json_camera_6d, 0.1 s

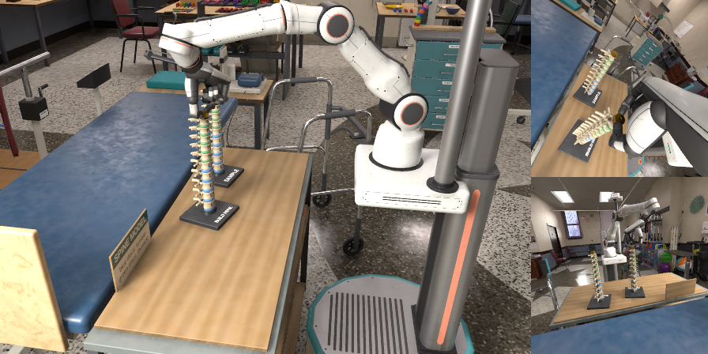R -186 -187 1462, 0 88 47, 44 -43 79, 9, tips 25 44 154, 25 86 157, 9 64 89, -14 61 79, -31 60 72. Base. Camera 903, 0 -88 -48
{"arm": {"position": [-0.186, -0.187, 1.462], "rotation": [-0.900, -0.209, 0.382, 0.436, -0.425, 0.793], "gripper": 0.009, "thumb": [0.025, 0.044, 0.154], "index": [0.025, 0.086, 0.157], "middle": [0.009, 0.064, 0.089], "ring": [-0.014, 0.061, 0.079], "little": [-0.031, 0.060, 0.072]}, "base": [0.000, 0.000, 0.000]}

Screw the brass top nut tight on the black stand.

{"arm": {"position": [-0.186, -0.185, 1.461], "rotation": [-0.806, -0.276, 0.524, 0.592, -0.379, 0.711], "gripper": 0.000, "thumb": [0.025, 0.047, 0.153], "index": [0.025, 0.083, 0.156], "middle": [0.009, 0.064, 0.089], "ring": [-0.014, 0.062, 0.079], "little": [-0.031, 0.060, 0.072]}, "base": [0.000, 0.000, 0.000]}
